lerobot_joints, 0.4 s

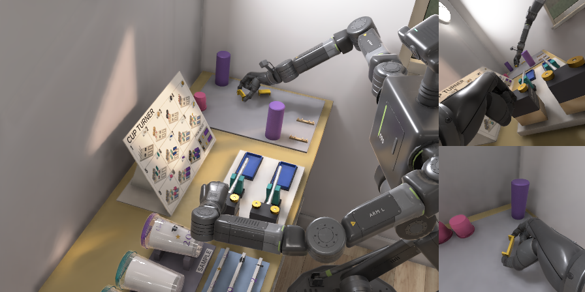R joints 84 95 -117 93 18 -25 140, 410 -637 849, 56 19 -81, 33 -94 1, 30, tips 15 14 124, 15 75 126, 6 44 65, -10 42 58, -22 41 53. L joints 68 18 -64 43 132 -83 -91, 536 35 917, -16 -52 -84, 18 82 -54, 0, tips 21 -44 80, 17 -51 125, 6 -43 75, -10 -40 67, -22 -39 60. Torso joints 299. Base. Camera 669 1136 2029, -8 -77 -63, -100 6 6
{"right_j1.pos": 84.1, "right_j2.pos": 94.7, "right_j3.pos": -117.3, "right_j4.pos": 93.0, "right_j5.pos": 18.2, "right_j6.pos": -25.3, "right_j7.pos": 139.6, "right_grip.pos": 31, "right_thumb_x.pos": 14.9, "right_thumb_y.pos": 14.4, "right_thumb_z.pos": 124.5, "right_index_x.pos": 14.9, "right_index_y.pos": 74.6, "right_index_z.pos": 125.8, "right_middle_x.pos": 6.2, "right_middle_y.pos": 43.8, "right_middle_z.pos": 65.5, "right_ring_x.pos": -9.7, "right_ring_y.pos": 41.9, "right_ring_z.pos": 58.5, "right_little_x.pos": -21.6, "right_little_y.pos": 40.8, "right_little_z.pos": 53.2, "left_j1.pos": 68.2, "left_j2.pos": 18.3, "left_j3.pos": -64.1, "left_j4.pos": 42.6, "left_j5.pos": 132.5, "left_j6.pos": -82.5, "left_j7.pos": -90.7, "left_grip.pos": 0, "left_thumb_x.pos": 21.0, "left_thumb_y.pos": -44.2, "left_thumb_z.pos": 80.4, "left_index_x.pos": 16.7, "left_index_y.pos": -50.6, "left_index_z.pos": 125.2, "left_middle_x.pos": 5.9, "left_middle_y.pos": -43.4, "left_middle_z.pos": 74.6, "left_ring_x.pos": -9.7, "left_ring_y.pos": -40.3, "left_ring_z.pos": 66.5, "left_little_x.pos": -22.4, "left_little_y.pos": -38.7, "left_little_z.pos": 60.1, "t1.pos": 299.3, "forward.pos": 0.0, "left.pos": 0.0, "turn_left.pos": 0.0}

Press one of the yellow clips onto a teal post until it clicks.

{"right_j1.pos": 83.1, "right_j2.pos": 90.3, "right_j3.pos": -109.5, "right_j4.pos": 92.4, "right_j5.pos": 39.1, "right_j6.pos": -42.1, "right_j7.pos": 107.8, "right_grip.pos": 15, "right_thumb_x.pos": 16.1, "right_thumb_y.pos": 30.6, "right_thumb_z.pos": 122.4, "right_index_x.pos": 17.0, "right_index_y.pos": 59.6, "right_index_z.pos": 122.8, "right_middle_x.pos": 6.2, "right_middle_y.pos": 44.9, "right_middle_z.pos": 63.8, "right_ring_x.pos": -10.0, "right_ring_y.pos": 42.9, "right_ring_z.pos": 56.8, "right_little_x.pos": -21.6, "right_little_y.pos": 41.3, "right_little_z.pos": 51.8, "left_j1.pos": 67.4, "left_j2.pos": 17.8, "left_j3.pos": -64.7, "left_j4.pos": 42.0, "left_j5.pos": 131.7, "left_j6.pos": -82.2, "left_j7.pos": -91.2, "left_grip.pos": 0, "left_thumb_x.pos": 21.1, "left_thumb_y.pos": -44.4, "left_thumb_z.pos": 79.9, "left_index_x.pos": 16.7, "left_index_y.pos": -51.8, "left_index_z.pos": 125.3, "left_middle_x.pos": 6.2, "left_middle_y.pos": -43.4, "left_middle_z.pos": 75.4, "left_ring_x.pos": -9.6, "left_ring_y.pos": -40.1, "left_ring_z.pos": 67.1, "left_little_x.pos": -22.8, "left_little_y.pos": -38.6, "left_little_z.pos": 60.8, "t1.pos": 298.7, "forward.pos": 0.0, "left.pos": 0.0, "turn_left.pos": 0.0}
